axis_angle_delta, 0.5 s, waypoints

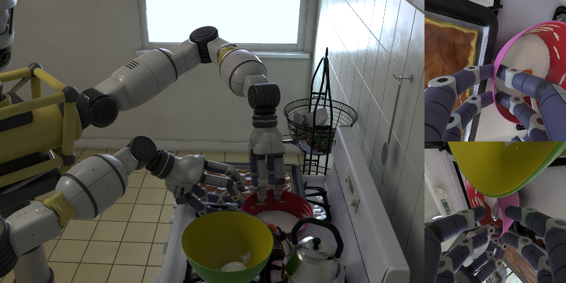R 601 509 158, 49 68 -54, -50 -29 -81, 35, tips 30 -30 235, 29 31 235, -29 28 234, -29 -28 234. L 604 664 105, 29 -17 -94, 81 -49 34, 0, tips 29 10 234, 29 -11 234, -29 -11 233, -29 13 234. Camera 1507 -308 1038, -68 55 -48, 63 77 -1

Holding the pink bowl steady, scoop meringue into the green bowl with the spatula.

right position: -1.1 -1.2 1.3; gripper: 3.4; thumb: 0.0 0.0 0.0; index: 0.0 0.0 0.0; middle: 0.0 0.1 0.0; ring: 0.0 -0.1 0.0
left position: 0.0 0.0 0.0; rotation: -0.42 -0.84 -0.36 0.1; thumb: 0.1 -3.5 -2.0; index: -0.1 5.0 -3.4; middle: -0.1 4.5 -2.8; ring: -0.1 -4.6 -2.7
